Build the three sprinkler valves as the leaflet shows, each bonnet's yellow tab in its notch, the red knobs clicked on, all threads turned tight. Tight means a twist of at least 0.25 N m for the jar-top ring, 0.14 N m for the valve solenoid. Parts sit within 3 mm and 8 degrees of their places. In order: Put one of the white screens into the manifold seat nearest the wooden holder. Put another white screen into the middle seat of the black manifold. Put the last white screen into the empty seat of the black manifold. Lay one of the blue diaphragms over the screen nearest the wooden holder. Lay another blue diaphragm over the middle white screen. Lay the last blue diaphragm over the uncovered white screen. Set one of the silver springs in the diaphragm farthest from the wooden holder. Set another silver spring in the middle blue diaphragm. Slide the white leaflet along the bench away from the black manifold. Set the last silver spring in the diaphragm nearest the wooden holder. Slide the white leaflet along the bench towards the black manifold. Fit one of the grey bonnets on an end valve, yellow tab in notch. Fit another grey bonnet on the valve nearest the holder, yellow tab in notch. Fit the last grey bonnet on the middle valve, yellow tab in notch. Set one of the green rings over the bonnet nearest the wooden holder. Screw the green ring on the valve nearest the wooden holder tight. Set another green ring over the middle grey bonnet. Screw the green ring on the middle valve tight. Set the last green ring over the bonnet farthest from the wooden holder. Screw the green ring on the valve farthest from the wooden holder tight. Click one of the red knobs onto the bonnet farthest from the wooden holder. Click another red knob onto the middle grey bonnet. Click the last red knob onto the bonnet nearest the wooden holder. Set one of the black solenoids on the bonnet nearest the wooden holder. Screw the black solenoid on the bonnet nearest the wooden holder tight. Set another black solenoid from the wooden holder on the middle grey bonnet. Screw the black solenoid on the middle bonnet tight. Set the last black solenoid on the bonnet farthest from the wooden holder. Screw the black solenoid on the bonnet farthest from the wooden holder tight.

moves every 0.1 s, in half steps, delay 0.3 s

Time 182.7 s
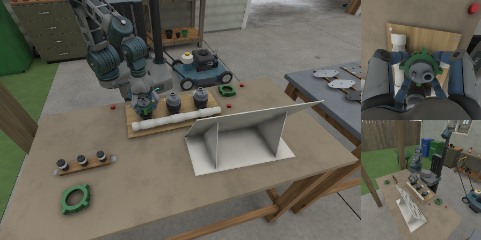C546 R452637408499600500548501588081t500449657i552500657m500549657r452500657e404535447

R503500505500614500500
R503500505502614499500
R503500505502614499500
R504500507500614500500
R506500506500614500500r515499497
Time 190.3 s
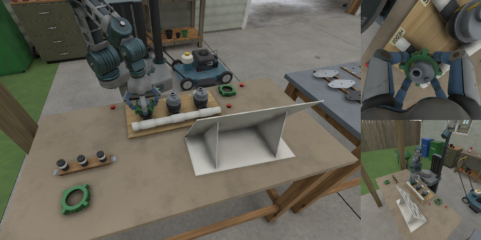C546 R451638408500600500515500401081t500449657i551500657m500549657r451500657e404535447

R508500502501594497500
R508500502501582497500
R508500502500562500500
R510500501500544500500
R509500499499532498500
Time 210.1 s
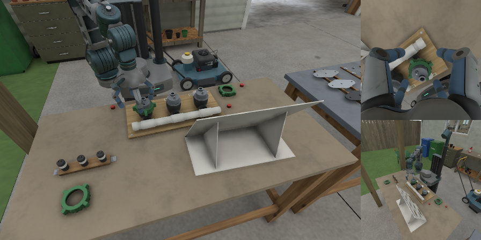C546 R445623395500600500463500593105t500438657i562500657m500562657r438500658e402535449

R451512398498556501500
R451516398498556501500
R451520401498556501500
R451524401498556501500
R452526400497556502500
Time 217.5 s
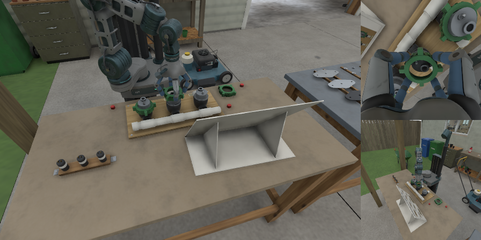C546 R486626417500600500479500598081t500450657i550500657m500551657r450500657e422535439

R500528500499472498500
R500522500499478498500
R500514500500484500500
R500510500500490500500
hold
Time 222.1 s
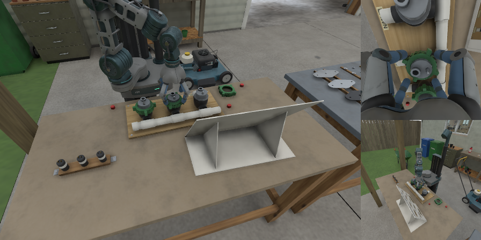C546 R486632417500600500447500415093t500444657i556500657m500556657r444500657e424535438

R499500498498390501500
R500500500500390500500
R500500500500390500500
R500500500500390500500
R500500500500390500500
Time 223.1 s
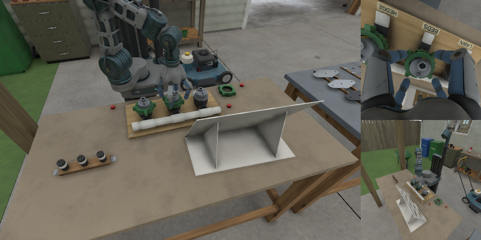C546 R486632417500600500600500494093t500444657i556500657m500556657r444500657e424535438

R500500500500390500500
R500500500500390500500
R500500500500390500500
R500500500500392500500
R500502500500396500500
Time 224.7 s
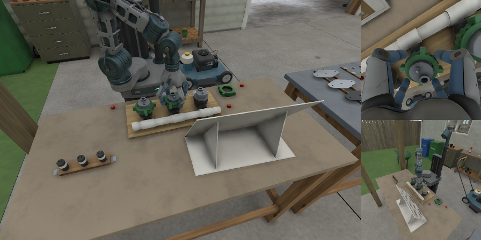C546 R486637417500600500447500585093t500444657i556500657m500556657r444500657e426535437

R500500500500510500500t500511498i480500496m500481496r518500497
R503500501500532500500
R503500501500558500500
R501500502500584500500
R501500502500604500500
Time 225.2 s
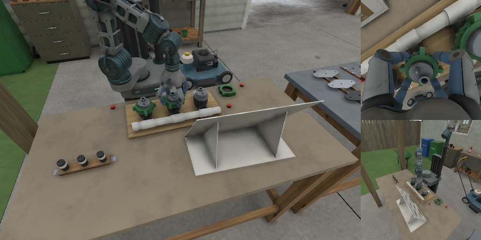C546 R486637417500600500450500587082t500450657i552500657m500551657r451500657e426535437

R501500502500614500500
R501500502500616500500
R501500502500616500500
R502500503500616500500
R502500503500616500500
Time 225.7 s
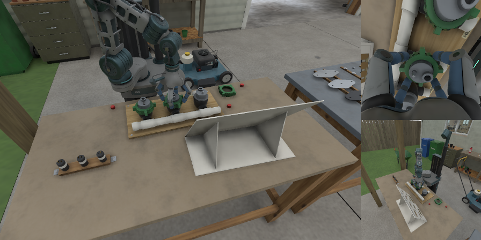C546 R486637417500600500528500596081t500450657i552500657m500550657r452500657e426535437

R502500503502614499500
R502500503502614499500
R505500504502614499500e498504494
R505500504500614500500
R505498504502616499500m500485498
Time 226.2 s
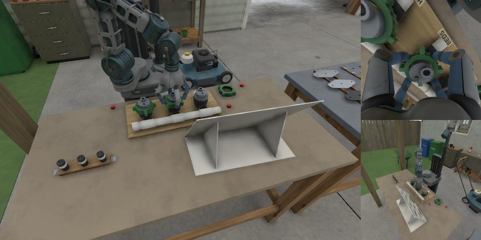C546 R485637417500600499598500520081t500450657i551500657m500550657r451500657e426535438

R507500503502616499500
R505498504501614497500
R507500503501614497500
R507500503502614499500i483500497m500483497
R507500503501614497500
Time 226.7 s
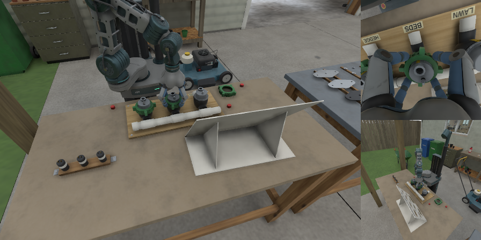C546 R485637417499600500564500423081t500450657i551500657m500550657r451500657e426536437

R506500501499616498500
R507500500499616498500
R507500500501612497500
R507500500501594497500
R504500499501572497500
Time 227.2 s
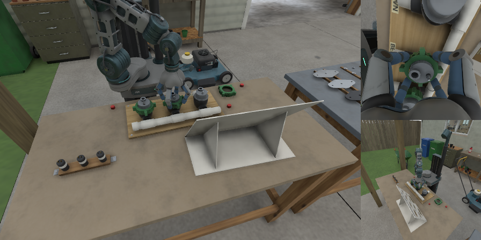C546 R485637417499600500463499407081t500450656i551500657m500551657r451500657e427535437

R504498499499540498500
hold
hold
hold
Rt500504500i491500499m500491499r508500499
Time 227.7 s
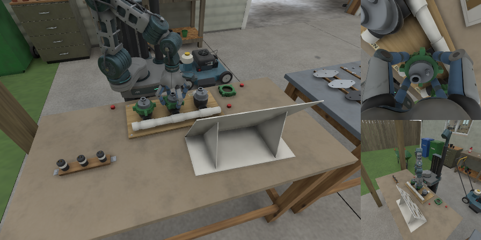C546 R485637417499600500410499457081t500450656i551500657m500551657r451500657e427535437

R504496499499494498500t500501500i499500500m500501500r499500500
R504486499501478497500t500498500i502500500m500502500r498500500
R504476499502458499500t500496500i504500500m500504500r496500500
R502476499500432500500t500495500m500503500r496500500
R502484499500412500500t500496500m500503500r495500500
R500492500500400500500
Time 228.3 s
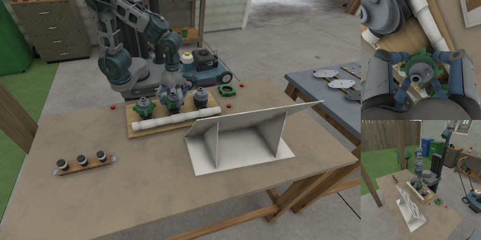C546 R486636417500600500412500452084t500450657i552500657m500553658r449500657e426535437

R500498500500392500500t500498501i501500500
R500500500500390500500
R500500500500390500500
R500500500500390500500
R498500501500390500500
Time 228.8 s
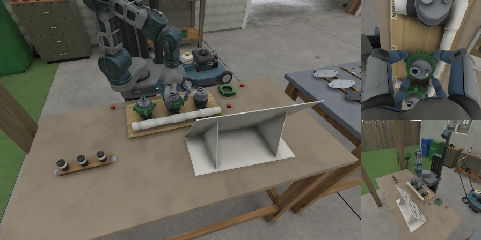C546 R486632417500600500475500403093t500444657i556500657m500556658r444500657e424535438

R500500500500390500500
R500500500500390500500
R500500500500390500500
R500500500500390500500
R500500500500390500500
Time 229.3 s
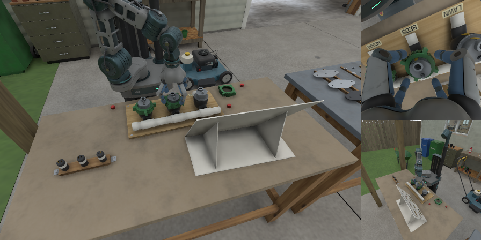C546 R486632417500600500571500429094t500443658i556500657m500556658r444500657e424535438

R500500500498390501500
R500500500498390501500
R500500500500390500500
R500500500500390500500
R500500500500390500500
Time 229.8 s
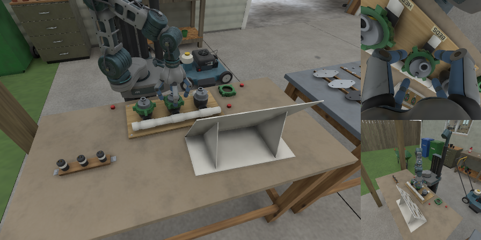C546 R486632417500600500597500525094t500443658i556500657m500556658r444500657e424535438

R500500500500390500500
R500500500500390500500
R500502500499394498500
R500508500499404498500
R500520500500422500500
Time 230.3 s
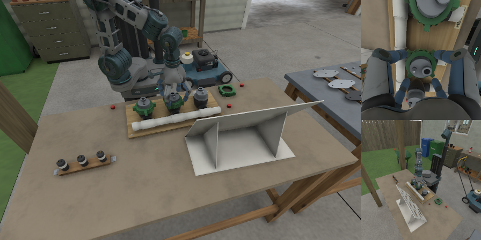C546 R486633417500600500528500596094t500443658i556500657m500556658r444500657e425535438

R500528500500444500500
R500520500500470500500
hold
hold
hold
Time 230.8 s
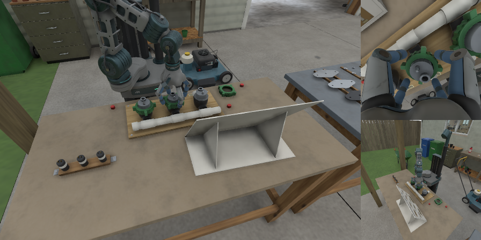C546 R486636417500600500450500587094t500443658i556500657m500556658r444500657e426535437

Rt500511500i490500500m500490500r510500500
R500500500500502500500t500503500i495500500m500495500r505500500
R500500500500506500500t500503500i499500500
R501500502500512500500i501500500m500500499r504500501
R501500502500532500500
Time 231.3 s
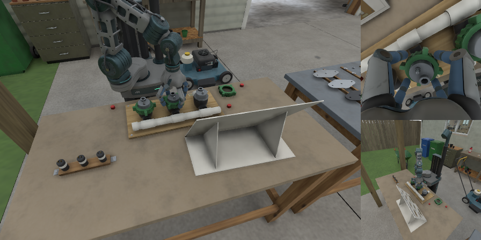C546 R486637417500600500447500585085t500449658i553500658m500552658r448500657e427535437

R500500500500556500500r505500500
R500500500500584500500t500505499i491500499m500492499r506500499
R500500500500604500500t500510498i483500497m500485498r513500497
R500500500500614500500t500514497i478500496m500480496r518500495
R500500500500616500500r518500495
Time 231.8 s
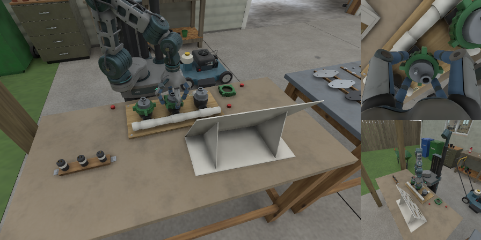C546 R486637417500600500477500597085t500448658i555500658m500552657r452500658e427535437

R499500503500614500500
R499500503500614500500
R501500504500614500500
R501500504500614500500
R501500504500614500500
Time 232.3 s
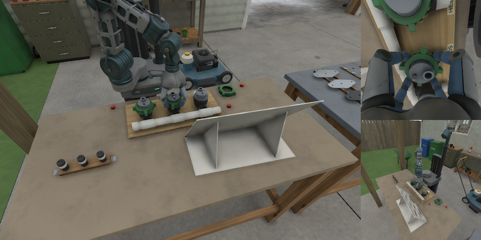C546 R486637417500600500573500568081t500449657i552500657m500549657r453500657e427535437

R503500505500614500500e498504497
R503500505502614499500
R504500507502614499500
R506500506500614500500
R506500506500612500500
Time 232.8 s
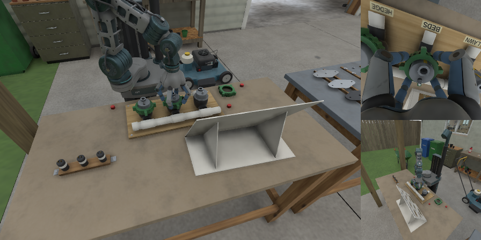C546 R485638417500600499594500467081t500450657i552500657m500549657r452500657e427535437

R508500504502612499500i481499496r519499495
R508500504502614499500
R508500504499614498500
R508500502499614498500
R508500502502614499500
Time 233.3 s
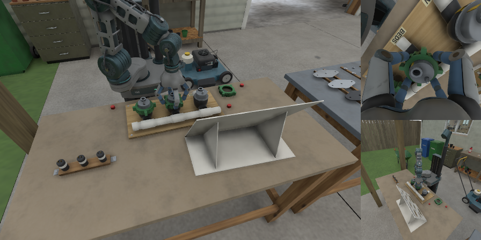C546 R485638417499600500516500401081t500450657i552500657m500549657r452500657e427536437

R510500501502610499500
R509500499499594498500
R509498499499570498500
R509498499501538497500
R508498497501514497500
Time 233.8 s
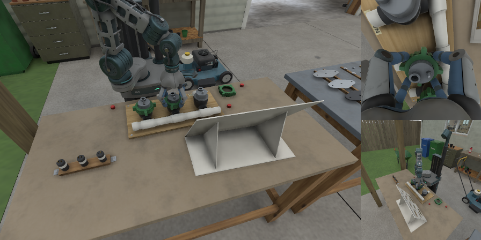C546 R485638417499600500423500437081t500450657i552500657m500550657r452500657e427535437

Ri481499496m499481496r519499495
Ri481499496m499481496r519499495
Rt500509499i486499498m499486498r514499497
R508498497500496500500t500503499i495500499m500495499r505500499
R508496497500492500500t500499500i501500500m500501500r499500500
R506486498501478497500t500497500i503500500m500503500r497500500
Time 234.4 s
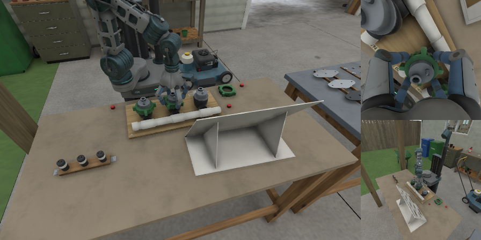C546 R485638418500600500409500459081t500450657i552500657m500550657r452500657e427535437

R506476498501458497500t500495500i505500500m500504500r496500500
R502476499500432500500t500495500i504500500m500504500r493500500
R500484500500410500500i502500500r494500500
R500492500500398500500
R500498500500392500500r499500500
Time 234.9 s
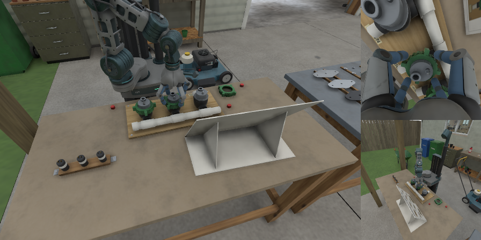C546 R486635417500600500421500439089t500446657i556500657m500554657r448500657e426535438

R500500500500390500500
R500500500500390500500
R499500498500390500500
R500500500500390500500
R500500500500390500500
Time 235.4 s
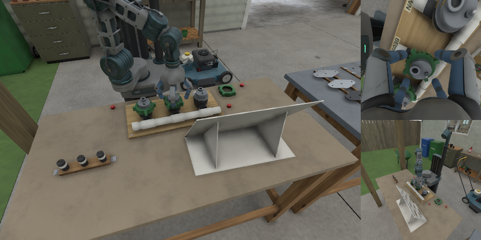C546 R486633417500600500507500400093t500444657i557500657m500556657r444500657e425535438

R500500500500390500500
R500500500500390500500
R500500500500390500500
R500500500498390501500
R500500500498392501500
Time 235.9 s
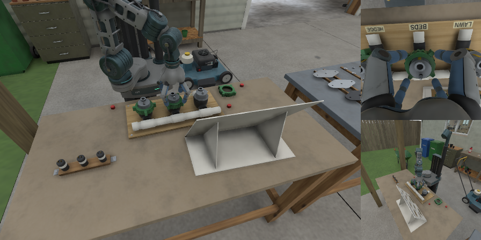C546 R486633417500600500589500455093t500444657i557500657m500556657r444500657e424535438

R501500502500392500500
R500500500500390500500
R500500500500390500500
R500498500500390500500
R500498500500390500500
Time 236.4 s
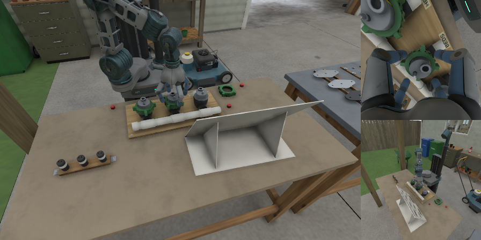C546 R486633417500600500585500553093t500444657i557500657m500556657r444500657e425535438

R500500500499392498500
R500504500499396498500
R500508500498402501500
R500520500498422501500
R500528500500444500500
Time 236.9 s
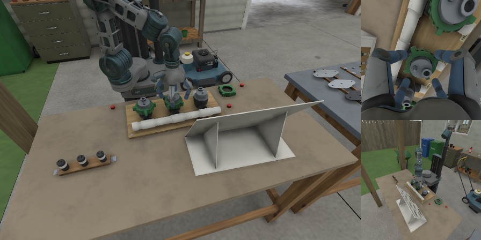C546 R486633417501600500499500600093t500444657i557500657m500556657r444500657e424535438

R500520500500470500500
hold
R500500500
hold
Rt500506500i494500500m500494500r506500500
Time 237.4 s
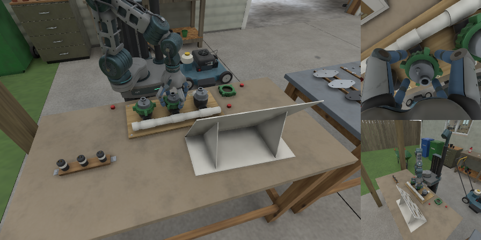C546 R486638417500600500447500585093t500444657i557500657m500556657r444500657e427536437

Rt500501500i498500500m500498500r502500500
R500500500500502500500t500505500i491500499m500491499r509500499
R500500500500506500500t500508499i485500498m500486498r514500498
R500500500500512500500t500512498i480500496m500481496r518500496
R500500500500530500500m500482497r515500497
R500500500500552500500r514500497
